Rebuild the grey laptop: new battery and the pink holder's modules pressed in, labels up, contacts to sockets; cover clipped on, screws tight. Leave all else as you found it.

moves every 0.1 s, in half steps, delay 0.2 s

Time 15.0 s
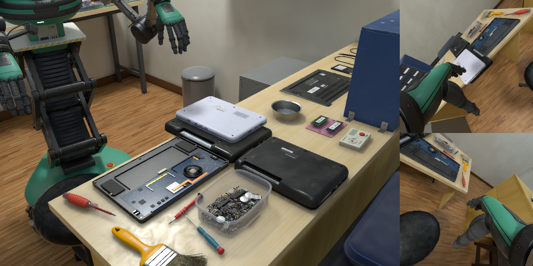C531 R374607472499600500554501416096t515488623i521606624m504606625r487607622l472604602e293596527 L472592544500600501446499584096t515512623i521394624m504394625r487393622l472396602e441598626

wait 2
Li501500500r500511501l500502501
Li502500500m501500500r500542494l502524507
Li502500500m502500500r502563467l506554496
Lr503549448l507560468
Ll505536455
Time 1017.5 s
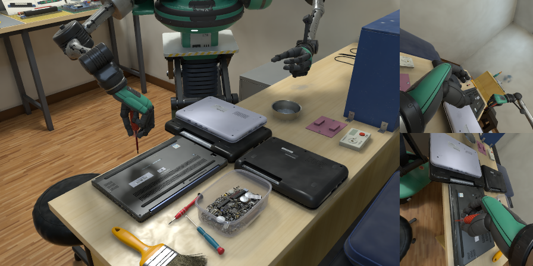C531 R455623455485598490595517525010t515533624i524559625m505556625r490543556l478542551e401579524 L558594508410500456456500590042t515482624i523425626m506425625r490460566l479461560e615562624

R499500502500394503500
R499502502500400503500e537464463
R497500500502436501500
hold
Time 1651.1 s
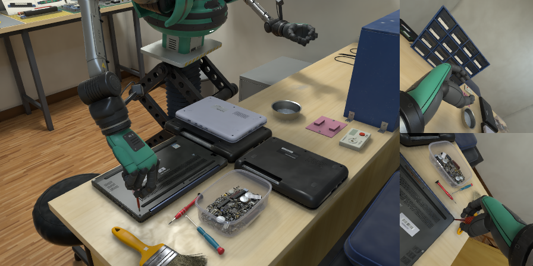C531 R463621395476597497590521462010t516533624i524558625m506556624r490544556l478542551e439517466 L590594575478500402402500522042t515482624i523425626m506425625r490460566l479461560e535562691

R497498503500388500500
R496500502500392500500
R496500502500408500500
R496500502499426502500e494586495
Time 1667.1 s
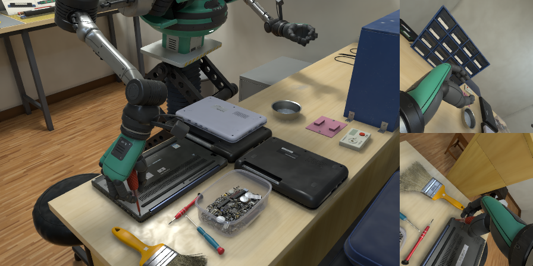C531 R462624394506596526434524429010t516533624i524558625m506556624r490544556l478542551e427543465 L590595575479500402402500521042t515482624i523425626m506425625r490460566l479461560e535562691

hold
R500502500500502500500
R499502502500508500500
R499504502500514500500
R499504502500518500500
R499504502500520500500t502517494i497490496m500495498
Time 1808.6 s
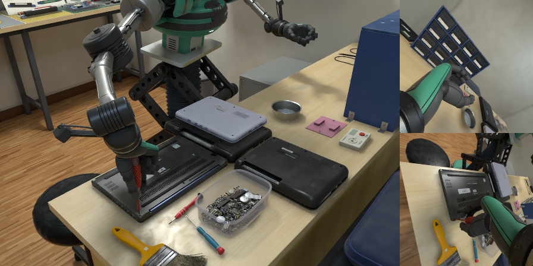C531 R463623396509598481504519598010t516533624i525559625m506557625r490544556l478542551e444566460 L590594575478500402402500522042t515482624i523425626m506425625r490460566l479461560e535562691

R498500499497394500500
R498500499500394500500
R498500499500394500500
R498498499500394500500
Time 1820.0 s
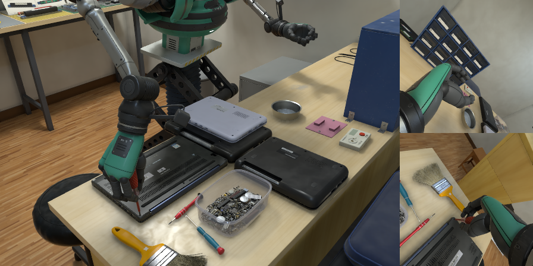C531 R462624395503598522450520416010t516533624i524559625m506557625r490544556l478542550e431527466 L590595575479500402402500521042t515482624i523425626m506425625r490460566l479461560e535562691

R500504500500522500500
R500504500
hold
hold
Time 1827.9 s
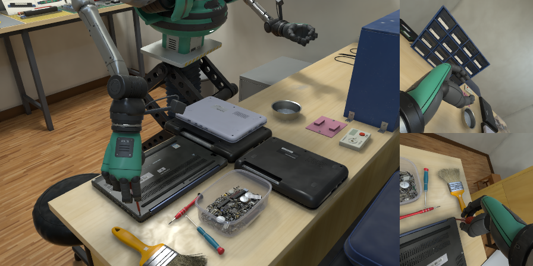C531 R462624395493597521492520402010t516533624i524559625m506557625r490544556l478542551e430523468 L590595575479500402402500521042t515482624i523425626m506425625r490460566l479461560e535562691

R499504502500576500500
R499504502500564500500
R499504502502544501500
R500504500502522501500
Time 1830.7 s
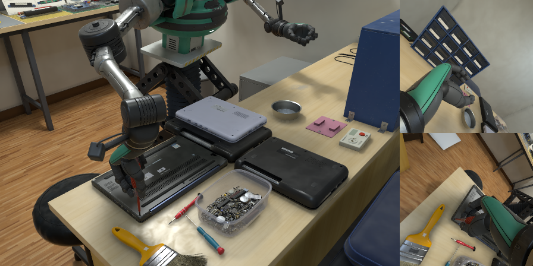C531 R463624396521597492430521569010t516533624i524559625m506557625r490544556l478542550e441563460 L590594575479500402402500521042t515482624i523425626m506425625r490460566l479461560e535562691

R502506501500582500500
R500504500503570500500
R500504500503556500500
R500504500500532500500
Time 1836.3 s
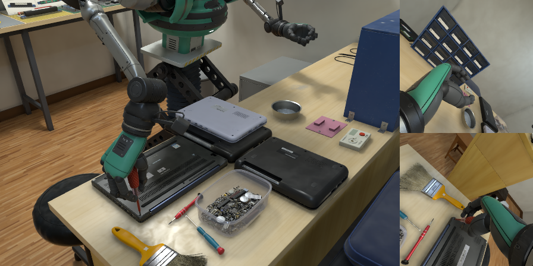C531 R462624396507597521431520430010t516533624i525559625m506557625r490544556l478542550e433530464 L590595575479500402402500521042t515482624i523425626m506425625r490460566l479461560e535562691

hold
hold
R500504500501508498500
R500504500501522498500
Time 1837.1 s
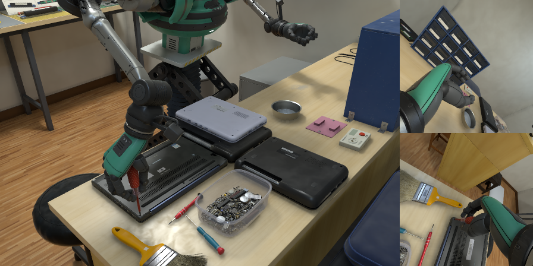C531 R462624396512597519416520449010t516533624i524559625m506557625r490544556l478542550e433534463 L590594575479500402402500521042t515482624i523425626m506425625r490460566l479461560e535562691

R500504503503584500500
R500504503503584500500
R500504503502576501500
R502504504502564501500
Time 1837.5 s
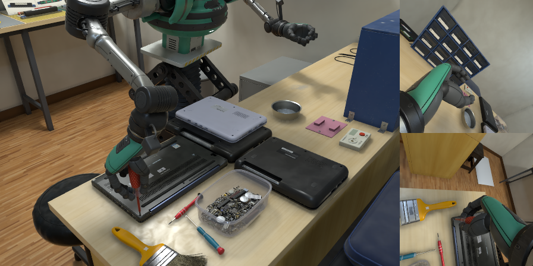C531 R463624396520597510402520498010t516533624i524559625m506557625r490544556l478542551e434549461 L590595575479500402402500521042t515482624i523425626m506425625r490460566l479461560e535562691

R500504503502544501500
R500504503500522500500
hold
hold
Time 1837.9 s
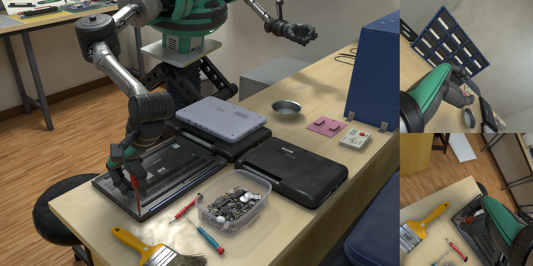C531 R463624396522598500411520542010t516533624i524559625m506557625r490544556l478542551e439560461 L590595575478500402402500522042t515482624i523425626m506425625r490460566l479461560e535562691

R500504500
R500504500502508501500
R500504500502522501500
R502504501500538500500
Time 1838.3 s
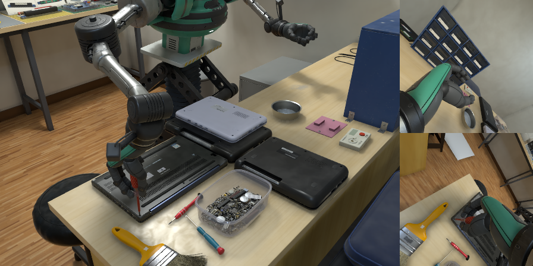C531 R463624396522597499413520544010t516533624i524559625m506557625r490544556l478542550e439560461 L590595575479500402402500521042t515482624i523425626m506425625r490460566l479461560e535562691

R502506501501552498500
R503504500501564498500
R503504500500576500500
R503504500502584501500
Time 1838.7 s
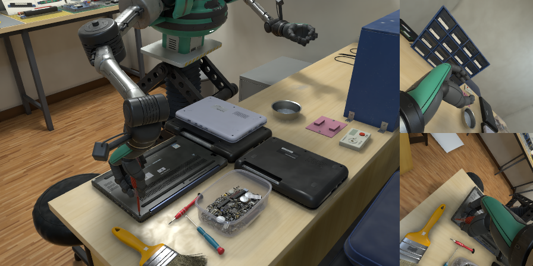C531 R463624396521598494426520565010t516533624i524559625m506557625r490544556l478542550e441563460 L590595575479500402402500521042t515482624i523425626m506425625r490460566l479461560e535562691

R503504500503584500500
R503504500501576498500
R503504500500564500500
R501504498500544500500
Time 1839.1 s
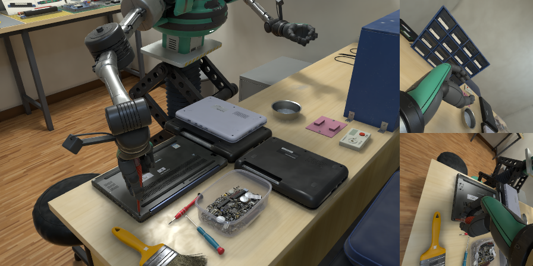C531 R464624396514598484473520594010t516533624i524559625m506557625r490544556l478542550e445566459 L590595575479500402402500521042t515482624i523425626m506425625r490460566l479461560e535562691

R500504500501522498500
hold
hold
R500492500
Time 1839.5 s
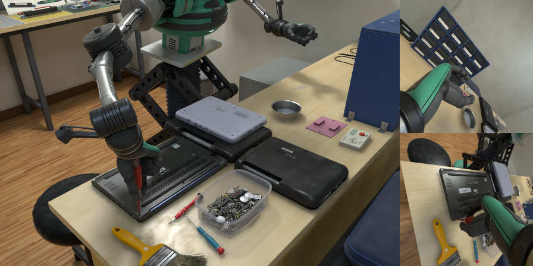C531 R464624396508598480505520598010t516533624i524559625m506557625r490544556l478542550e444566460 L590595575479500402402500521042t515482624i523425626m506425625r490460566l479461560e535562691

R500482500500492500500
R500484500500456500500
R500492500499418502500
R500498500499398502500
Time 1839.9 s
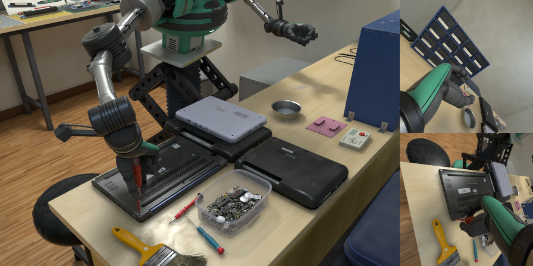C531 R464623396509598480504520598010t516533624i524559626m506557625r490544556l478542551e443565460 L590594575478500402402500522042t515482624i523425626m506425625r490460566l479461560e535562691

R498500499500394500500
R498500499500394500500
R498500499499394502500t500517494i498492497
R498500499499394502500
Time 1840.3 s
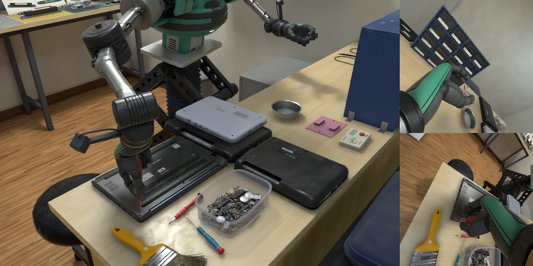C531 R464622396519598490442520579010t516533624i524559626m506557625r490544556l478542551e443563459 L590595575479500402402500521042t515482624i523425626m506425625r490460566l479461560e535562691

R498498499500396500500
R500498497500396500500
R500498497500394500500
R500500497500394500500
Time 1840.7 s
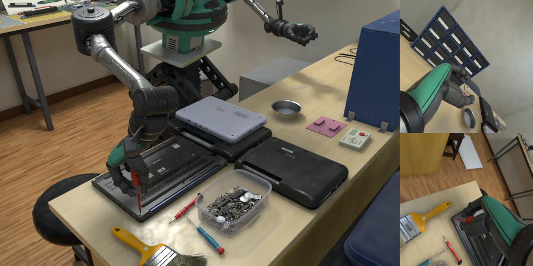C531 R463622396521598506403520516010t516533624i524559625m506557625r490544556l478542551e436553461 L590594575479500402402500521042t515482624i523425626m506425625r490460566l479461560e535562691

R500498497500396500500e488418518
R500498497500396500500
R501498496498396499500
R501498496500396497500
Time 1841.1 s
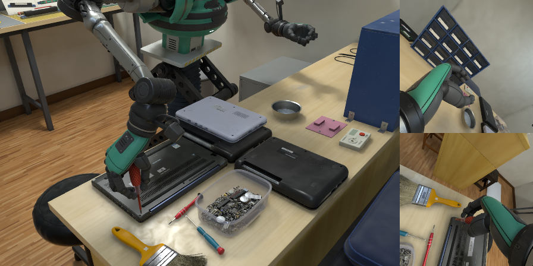C531 R463622396510598519420520444010t516533624i524559625m506557625r490544556l478542550e432534464 L590595575479500402402500521042t515482624i523425626m506425625r490460566l479461560e535562691

R501498496500396497500
R501498496498398499500
R503500497498404499500
R503500497498436499500
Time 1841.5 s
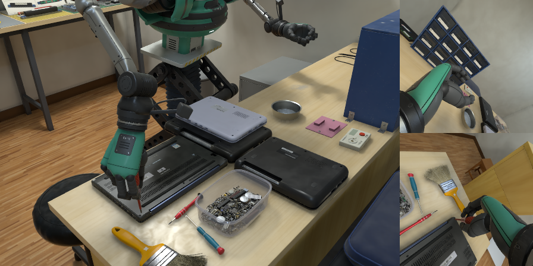C531 R463622395494597522482521404010t516533624i524559625m506557625r490544556l478542550e430524468 L590594575478500402402500522042t515482624i523425626m506425625r490460566l479461560e535562691

R500498497498474499500
R501498498498494499500
hold
R500500500
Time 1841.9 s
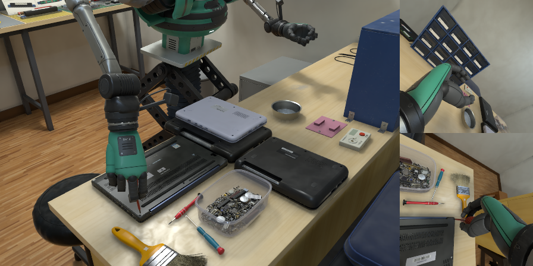C531 R462623395484597517527521406010t516533624i524559625m506557625r490544556l478542551e427523470 L590594575479500402402500521042t515482624i523425626m506425625r490460566l479461560e535562691

R499502502
R497506503
R497506503
hold
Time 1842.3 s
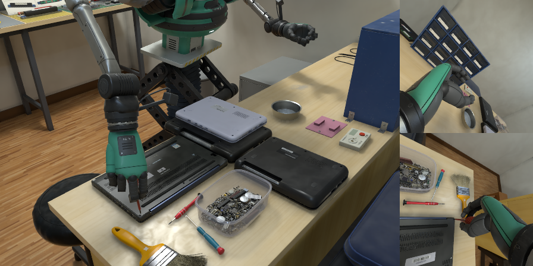C531 R462623394485597516528520406010t516533624i524559625m506557625r490544556l478542551e427523470 L590595575478500402402500522042t515482624i523425626m506425625r490460566l479461560e535562691

R500502500
R500504500
R500504500
hold
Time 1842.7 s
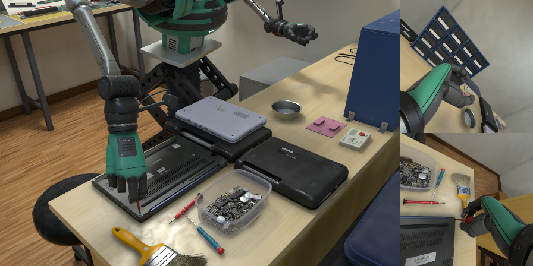C531 R462624395485597516528520406010t516533624i524559625m506557625r490544556l478542550e427524470 L590594575479500402402500521042t515482624i523425626m506425625r490460566l479461560e535562691

hold
R500502497
hold
hold
hold
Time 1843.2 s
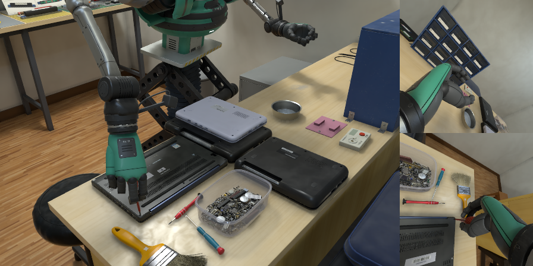C531 R462624395485597516528520406010t516533624i524559625m506557625r490544556l478542550e427524470 L590595575479500402402500521042t515482624i523425626m506425625r490460566l479461560e535562691

hold
R498500499
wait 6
R499500502
hold
hold
hold
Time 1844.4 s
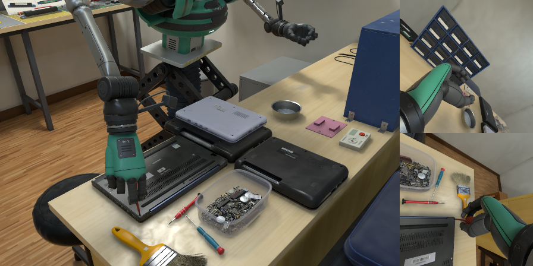C531 R462624395485597516528520406010t516533624i524559625m506557625r490544556l478542550e427524470 L590595575479500402402500521042t515482624i523425626m506425625r490460566l479461560e535562691

R502500501
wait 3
R500502500500508500500
R499504502500522500500
R500504503502538501500
R500504503502552501500
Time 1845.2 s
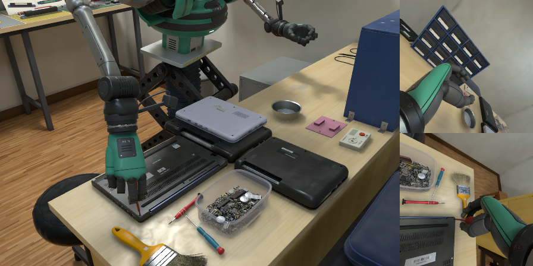C531 R462624395485597517526520406010t516533624i524559625m506557625r490544556l478542550e427524470 L590594575479500402402500521042t515482624i523425626m506425625r490460566l479461560e535562691

R500504503503566500500
R499504502503578500500
R499506502502584501500
R499506502502584501500
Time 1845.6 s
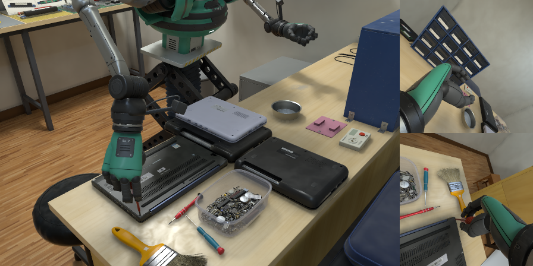C531 R462624395492597521491520403010t516533624i524559625m506557625r490544556l478542550e430523468 L590595575479500402402500521042t515482624i523425626m506425625r490460566l479461560e535562691

R499504502500576500500
R499504502500564500500
R499504502502544501500
R500504500502522501500
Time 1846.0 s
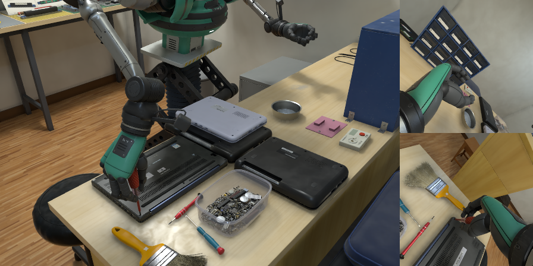C531 R462624395505597522439520424010t516533624i524559625m506557625r490544556l478542550e432529465 L590595575479500402402500521042t515482624i523425626m506425625r490460566l479461560e535562691

hold
hold
R500504500500502500500
R500506500500514500500
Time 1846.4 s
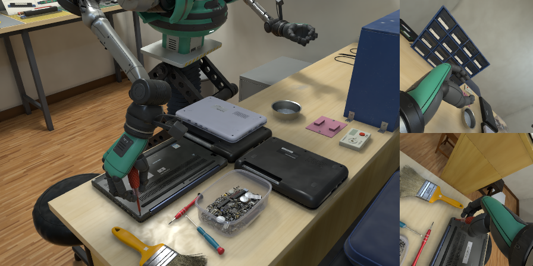C531 R462624396509597521424520438010t516533624i524559625m506557625r490544556l478542550e433533464 L590595575479500402402500521042t515482624i523425626m506425625r490460566l479461560e535562691

R500506503500528500500
R500504503501544498500
R499504502503558500500
R499504502503572500500
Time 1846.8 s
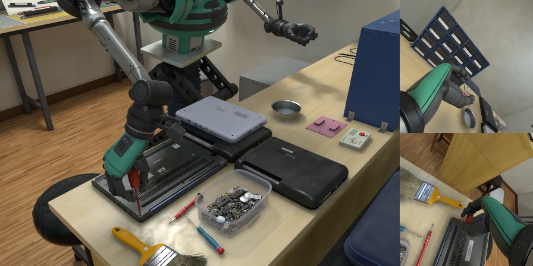C531 R462624396511598519419520445010t516533624i524559625m506557625r490544556l478542550e433534463 L590595575479500402402500521042t515482624i523425626m506425625r490460566l479461560e535562691

R500504503500582500500
R500504503500584500500
R500504503502582501500
R500504503502570501500
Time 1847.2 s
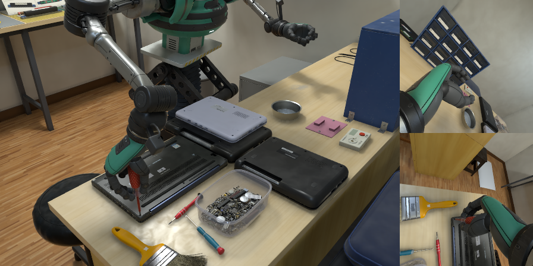C531 R463624396519597512403521491010t516533624i524559625m506557625r490544556l478542550e434547461 L590595575479500402402500521042t515482624i523425626m506425625r490460566l479461560e535562691

R502506504502556501500
R500506503500532500500
R499504502500512500500
hold
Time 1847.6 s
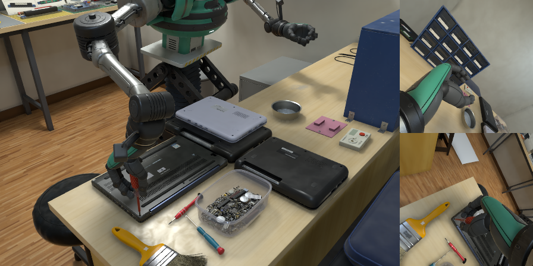C531 R463624396522597501410520539010t516533624i524559625m506557625r490544556l478542550e438559461 L590595575478500402402500522042t515482624i523425626m506425625r490460566l479461560e535562691

hold
R500506500503508500500
R500504500503522500500
R502504501500538500500
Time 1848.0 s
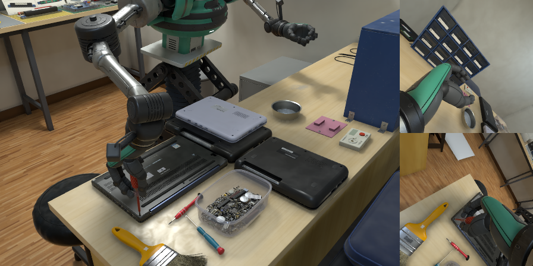C531 R463624396522597500413520544010t516533624i524559625m506557625r490544556l478542550e439560461 L590595575479500402402500521042t515482624i523425626m506425625r490460566l479461560e535562691

R502504501500552500500
R502504501502566501500
R502506501502578501500
R503504500502584501500
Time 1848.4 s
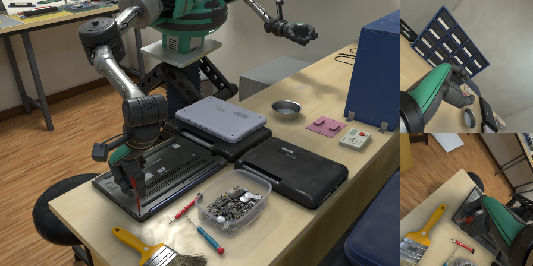C531 R463624396522597494426520564010t516533624i524559625m506557625r490544556l478542550e441563460 L590595575479500402402500521042t515482624i523425626m506425625r490460566l479461560e535562691

R503504500500584500500
R502504501501576498500
R500504500501564498500
R500504500502544501500
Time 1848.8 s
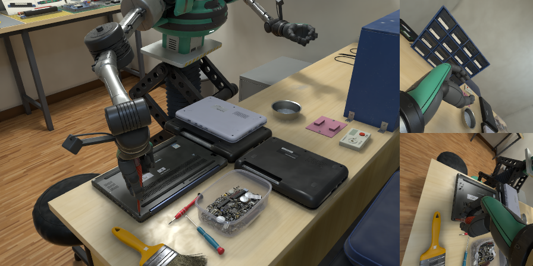C531 R464624396514598483473520594010t516533624i524559625m506557625r490544556l478542550e445565459 L590595575479500402402500521042t515482624i523425626m506425625r490460566l479461560e535562691

R500504500502522501500
hold
hold
R498494499
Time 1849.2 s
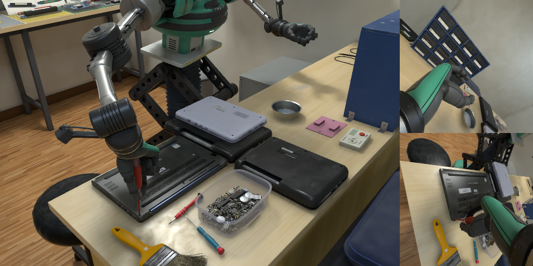C531 R464624396508598480505520598010t516533624i524559625m506557625r490544556l478542550e443565460 L590595575479500402402500521042t515482624i523425626m506425625r490460566l479461560e535562691

R498484499500492500500
R497484500500456500500
R499492502498418499500
R500498500498398499500
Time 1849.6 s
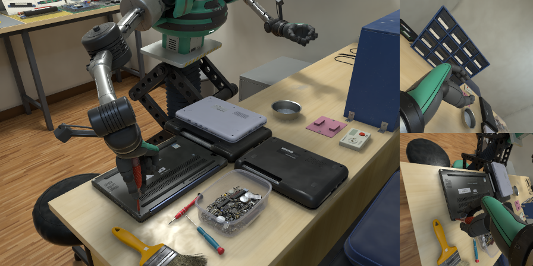C531 R463623396509598480504520598010t516533624i524559625m506557625r490544556l478542550e443565460 L590594575478500402402500522042t515482624i523425626m506425625r490460566l479461560e535562691

R498500499499394502500
R498500499499394502500
R498500499499394502500
R498498499499394502500
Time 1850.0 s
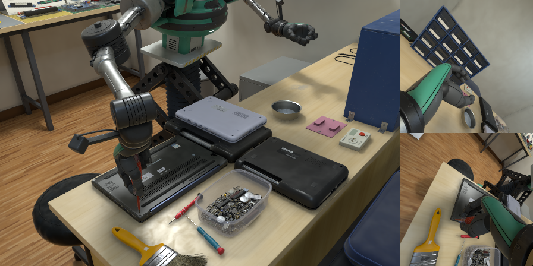C531 R464622396520597490442520579010t516533624i524559625m506557625r490544556l478542550e443563459 L590595575479500402402500521042t515482624i523425626m506425625r490460566l479461560e535562691

R498498499500396500500
R498500499500396500500
R500500497500394500500
R500498497500394500500
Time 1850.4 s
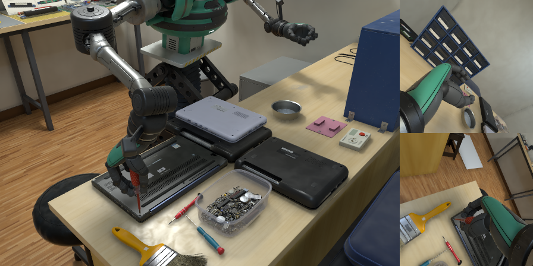C531 R463622396521598506403520516010t516533624i524559625m506557625r490544556l478542550e436553461 L590594575479500402402500521042t515482624i523425626m506425625r490460566l479461560e535562691

R500498497498396499500e486418520
R498498496498396499500
R498498496498396499500
R500498497498394499500
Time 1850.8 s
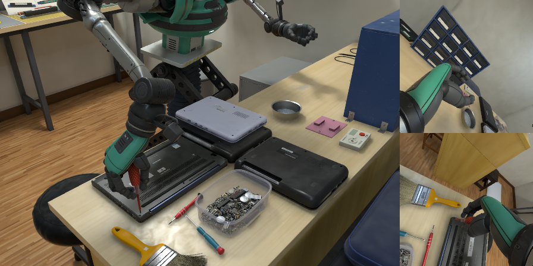C531 R463622396511598519420520444010t516533624i524559625m506557625r490544556l478542550e432533464 L590595575479500402402500521042t515482624i523425626m506425625r490460566l479461560e535562691

R503498497498396499500
R503498497498400499500
R503498497498406499500
R501500496497434497500
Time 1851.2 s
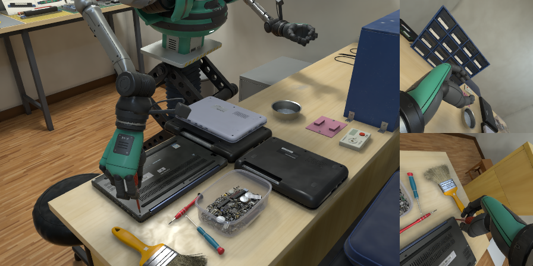C531 R462623395494597522482521404010t516533624i524559625m506557625r490544556l478542550e430524468 L590594575478500402402500522042t515482624i523425626m506425625r490460566l479461560e535562691

hold
hold
R501498498500500500500
hold
